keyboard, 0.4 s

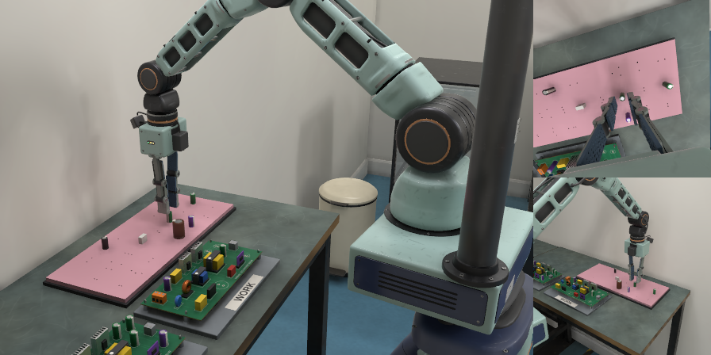R -218 579 1240, 0 100 1, 40 0 92, 26. Base. Camera 630, 0 39 92, 100 0 0

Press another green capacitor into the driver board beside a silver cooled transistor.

> f20
